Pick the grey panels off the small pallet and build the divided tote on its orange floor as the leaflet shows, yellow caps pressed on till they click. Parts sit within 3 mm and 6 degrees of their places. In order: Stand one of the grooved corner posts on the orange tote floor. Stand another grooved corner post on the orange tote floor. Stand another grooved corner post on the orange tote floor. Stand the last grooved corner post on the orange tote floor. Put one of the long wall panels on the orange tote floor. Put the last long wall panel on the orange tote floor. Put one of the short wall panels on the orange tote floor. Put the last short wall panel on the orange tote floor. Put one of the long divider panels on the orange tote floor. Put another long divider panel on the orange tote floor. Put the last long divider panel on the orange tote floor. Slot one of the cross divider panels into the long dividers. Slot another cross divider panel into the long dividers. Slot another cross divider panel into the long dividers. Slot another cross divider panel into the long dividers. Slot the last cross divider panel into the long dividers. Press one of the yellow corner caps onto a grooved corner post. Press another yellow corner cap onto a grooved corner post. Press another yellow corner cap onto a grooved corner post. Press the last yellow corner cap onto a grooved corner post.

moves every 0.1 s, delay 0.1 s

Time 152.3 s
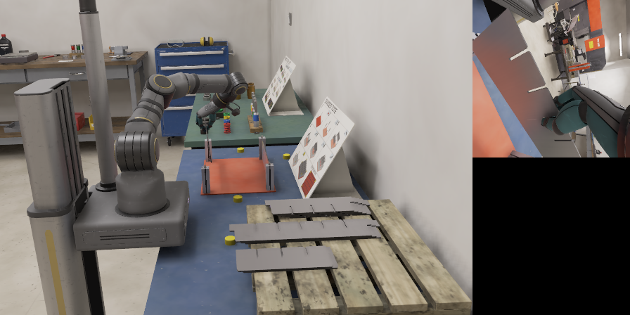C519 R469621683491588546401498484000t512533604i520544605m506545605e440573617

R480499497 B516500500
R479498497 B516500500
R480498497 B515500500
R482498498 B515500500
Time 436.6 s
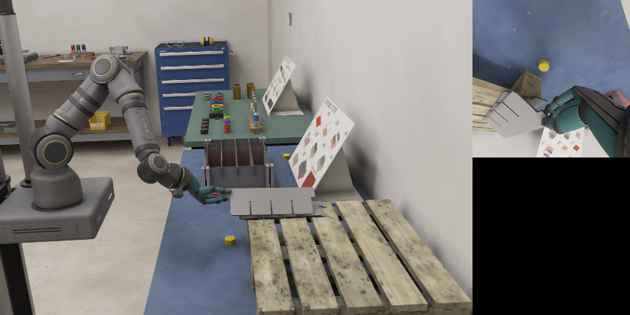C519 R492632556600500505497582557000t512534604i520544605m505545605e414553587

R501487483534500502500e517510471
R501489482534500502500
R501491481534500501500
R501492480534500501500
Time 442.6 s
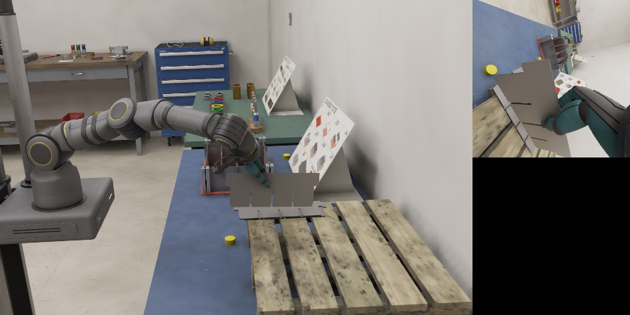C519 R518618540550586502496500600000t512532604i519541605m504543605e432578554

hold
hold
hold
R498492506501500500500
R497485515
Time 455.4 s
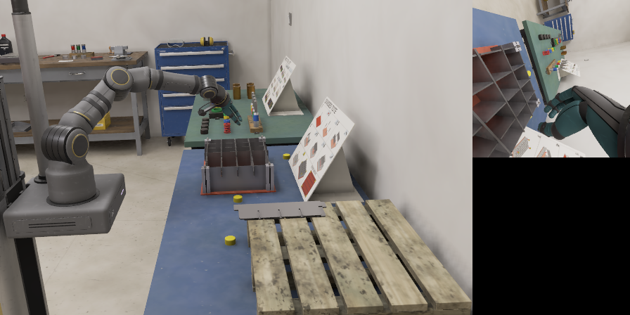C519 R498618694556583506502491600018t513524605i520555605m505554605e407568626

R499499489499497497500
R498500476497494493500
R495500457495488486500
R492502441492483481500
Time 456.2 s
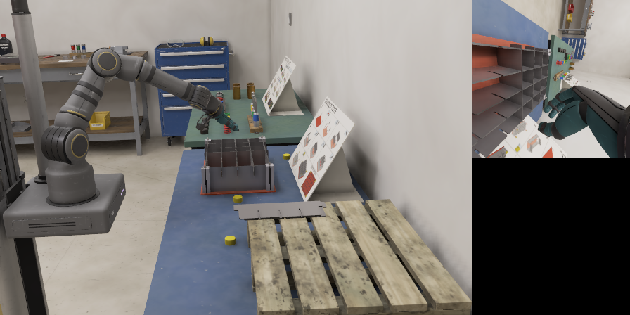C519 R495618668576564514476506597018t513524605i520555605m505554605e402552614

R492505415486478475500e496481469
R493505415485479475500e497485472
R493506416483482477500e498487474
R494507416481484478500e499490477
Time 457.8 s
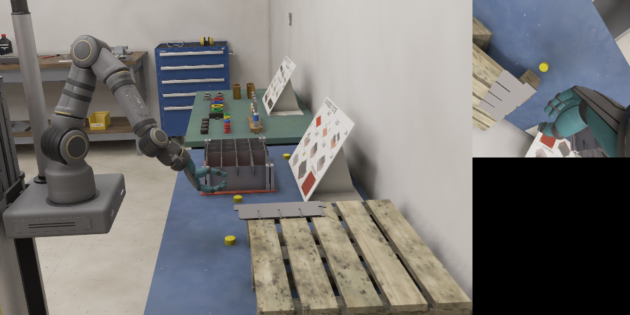C519 R489627564599506509492599514018t513524605i520555605m505554605e401540593

R500503474488503494500
R500501487
hold
hold
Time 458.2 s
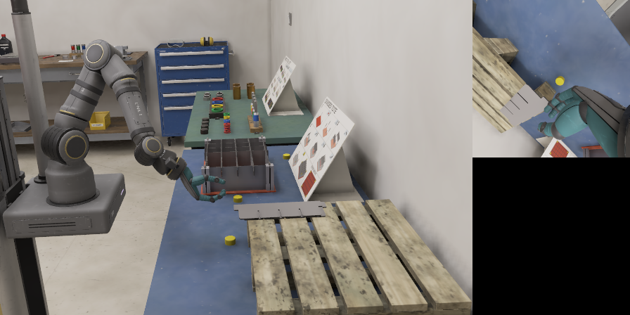C519 R489628556600501505499600500018t513524605i520555605m505554605e407545598

R501500499
hold
R502505499
R503513500
R504524500
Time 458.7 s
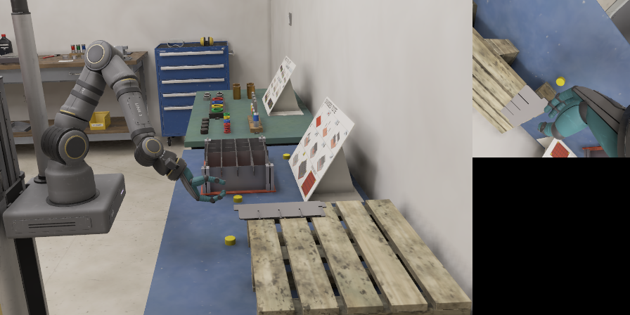C519 R489628555600500505500600500018t513524605i520555605m505554605e407545598

R505534500
R507537499
R510532499
R513522499
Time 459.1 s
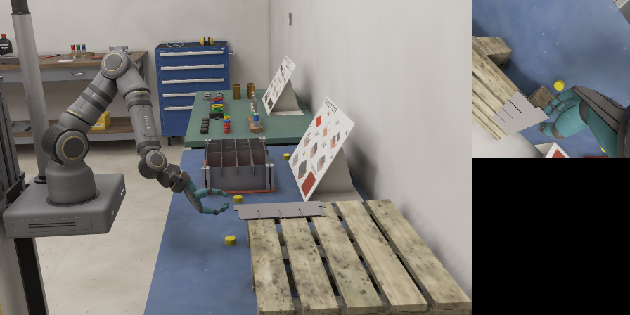C519 R491638555600500505500600500018t513524605i520555605m505554605e417553602

R515512500
R513505500
hold
R504500500
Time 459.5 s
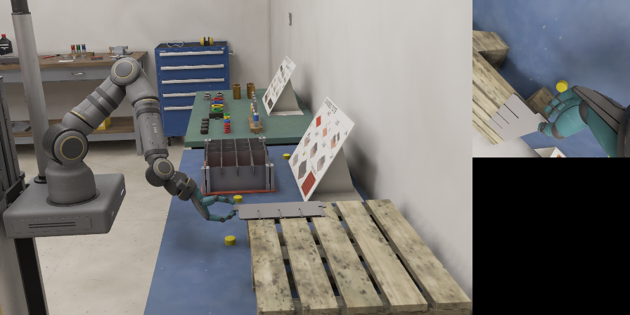C519 R495643555600500505500600500018t513524605i520555605m505554605e423559603

hold
Rt500505500i500496500m500495500
hold
R500500500t500505500i500496500m500495500
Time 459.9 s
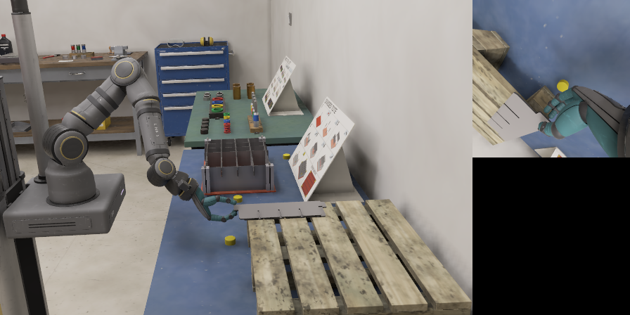C519 R496643555600500505500600500014t513526605i520553605m505552605e423559603

Rt500505500i500495500m500495500
Rt500505500m500495500
Rt500505500i500495500m500495500
Rt499505500i500495500m500495500
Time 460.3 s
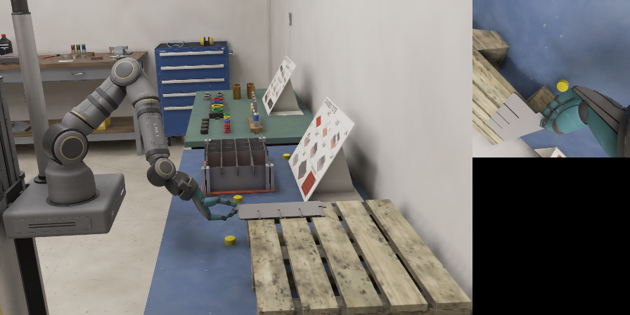C519 R496643556600500505500600500003t513532605i520548605m505547606e423559603

Ri500495500m500500499
Rt500503499i500498500m500498499
Rt501509496i499497498m499495497
Rt502514494i498494497m499492496
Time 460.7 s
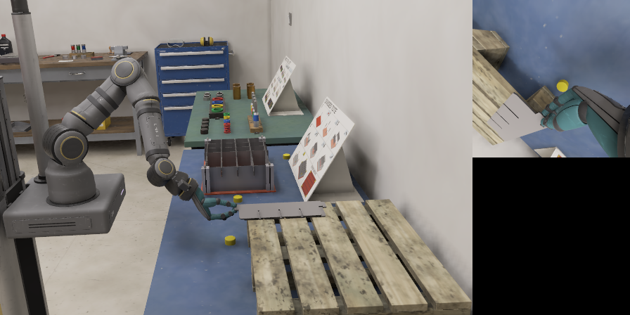C519 R496643556600500505500600500000t513533605i520546606m506546606e423559603

Rt502517492i498493496m499490495
R499500499
R496500499t502516494i499493497
R494500499m499491496
R493500499
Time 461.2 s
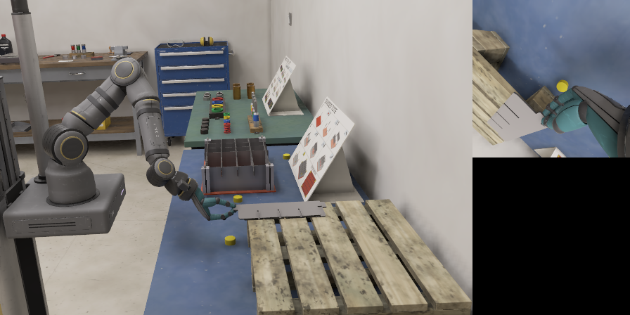C519 R495643555600500505500600500000t513534604i520545605m505545605e423559603

R494500499t501508497i499497499m500496498
Rt500500499i499500500m501500500
Rt500499500i500501500m501501500
Rt500499500i500502500m500502500
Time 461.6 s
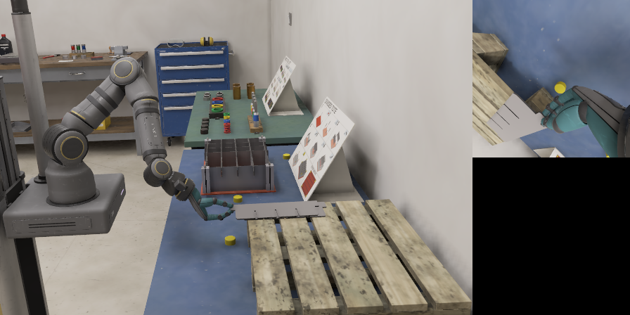C519 R493643555600500505500600500000t513533604i519546605m505546606e422558603

Rt500498500i500502500
Rt500498500i500503500m500503500
Rt500496500i500503500m500504500
hold
Rt500497500i500502500
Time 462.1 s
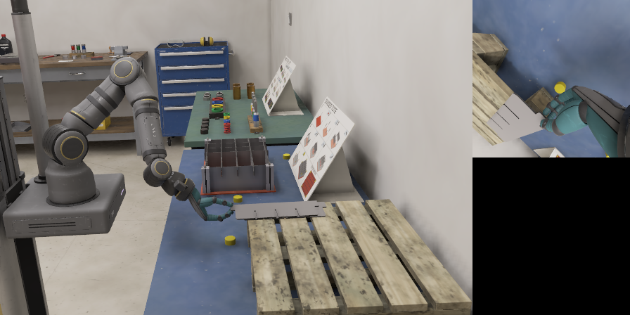C519 R493643555600500505500600500007t513530605i519549605m505550606e422558603

hold
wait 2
R502499500
R506499500
R507500500t500506500i501496500m500494499
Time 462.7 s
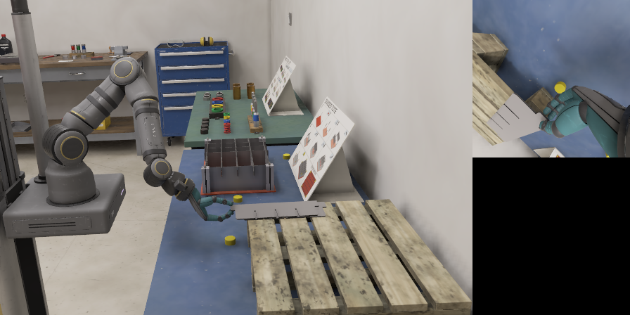C519 R493643555600500505500600500011t512527605i519551605m505551606e422558603

hold
Rt500506500i500496500m500494500
Rt500506500i500495500m500495500
R501499500t500501500i500495500m500501500
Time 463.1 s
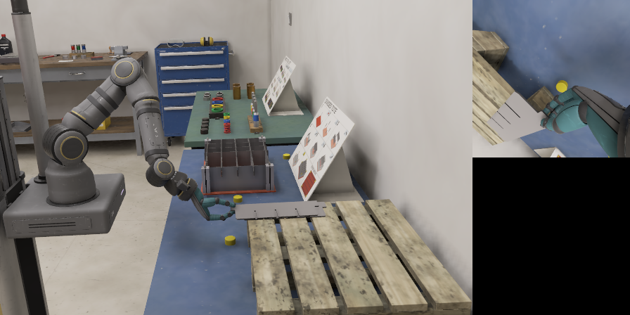C519 R495643555600500505500600500002t512532605i520547605m505546606e423559603

Ri500495500m500501499
Rt501508497i499498499m499495498
Rt501515494i498496497m499492497
Rt502520492i497493496m499490496
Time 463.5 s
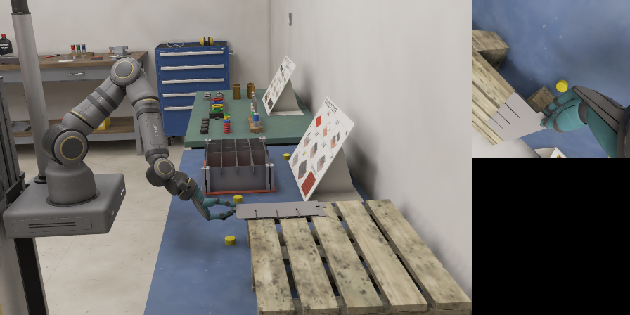C519 R495643556600500505500600500000t513533605i521545606m505545605e423559603

R500500499t502518493
R500500500
R500500502500497500500
R500499506500494500500
R500498508502493500500
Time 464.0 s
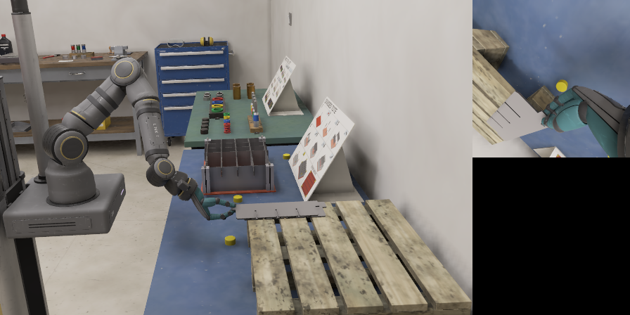C519 R495643556600500507500600500000t512535605i519545605m505545606e423559603

R500496508505493500500
R500491504512497501500
R500486501520500502500
R500482498527504503500
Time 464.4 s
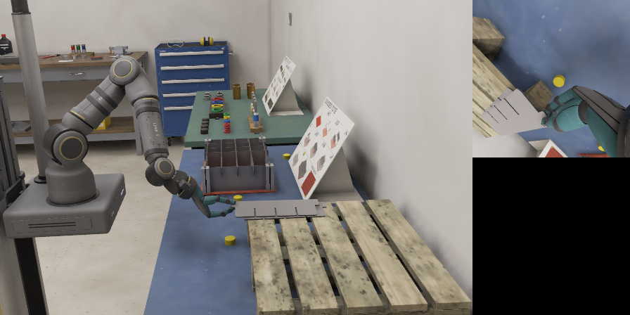C519 R495641559599500512499600507000t512535604i519545605m505545606e423558601

R500480495531505503500
R500480493532505503500
R500480491533505503500
R501481489533503503500
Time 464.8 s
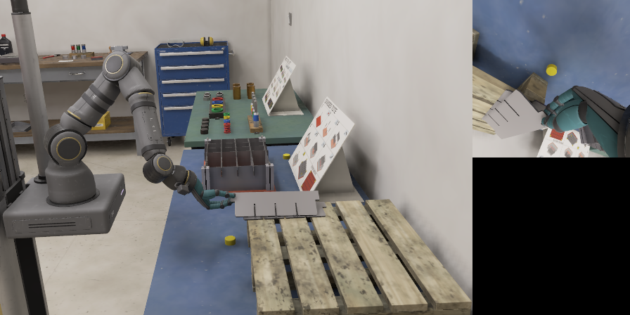C519 R495635557600500507497592540000t512535604i519545605m505545606e421552592

R501483487534502502500e510503475
R501484486534500502500t501516493i499493497m500490494
R501486484534500501500
R501488483534500501500
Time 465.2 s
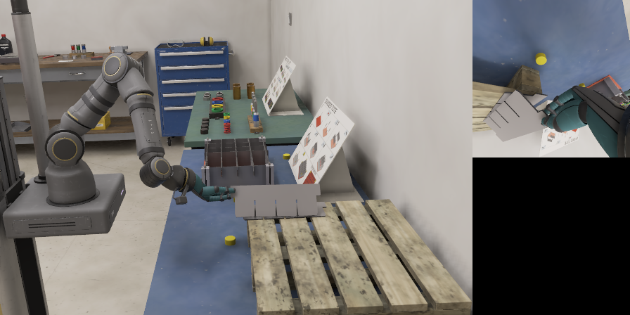C519 R495629553600500505496570571000t512534605i519545605m506545605e423552584

R501490481534500501500
R501491480534500502500
R501493480534500502500
R501495480533500501500
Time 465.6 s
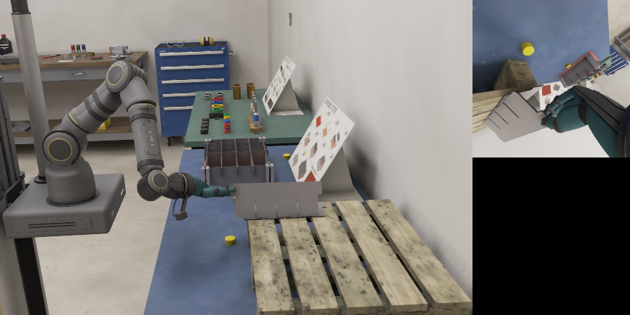C519 R496626547600500504496538592000t513534605i520545605m508544605e428556574

R501497481530500501500
R500499484525500501500e504515471
R500500488518500501500e500509476
R500500493511500500500t502517493i499495498m497490495
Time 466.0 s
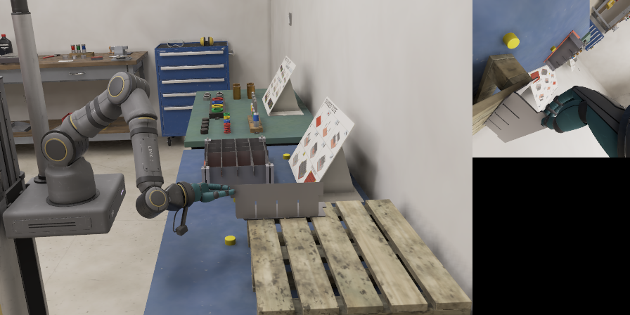C519 R496625541600500505495504600000t512534604i520544605m508544605e431563562

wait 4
Rt501509497i499498499m498494497
Rt501500500i499500500m500499500
Rt500499500i500501500m500501500
Rt500499500i500502500m501502500
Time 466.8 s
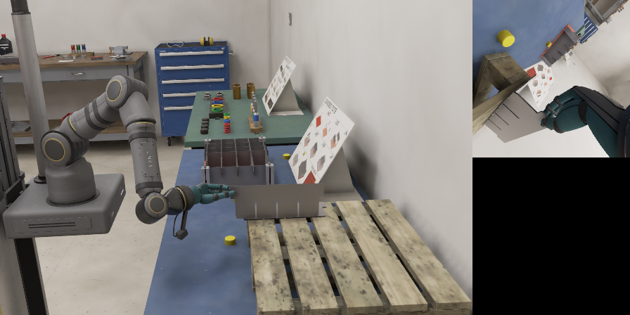C519 R496625540600500505495500600000t512532605i519545605m508545605e431563560

Rt500499500i501503500m500503500
Rt500498500i500503500m500503500
Rt500495499i500505500m500506499
Rm499505500
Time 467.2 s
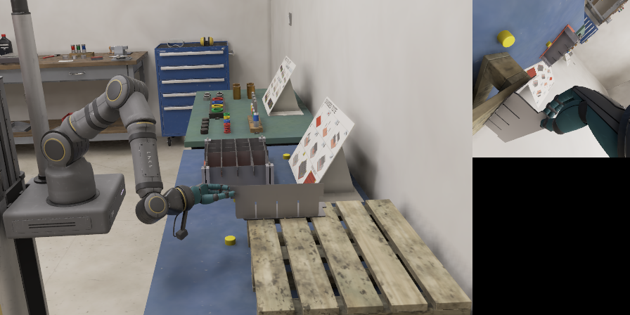C519 R496625540600500505495500600006t512530605i520549605m508549605e431563560

Rm498503500
hold
R502500500500500503500
R504499500500500508500
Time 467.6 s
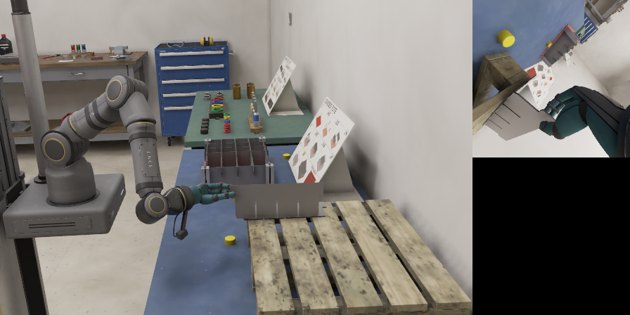C519 R496625540600500505495500600012t512527604i520551605m506552605e431563560

R507498500499500515500
R510497500499501522500
R513496499499501528500
R515496499499501531500
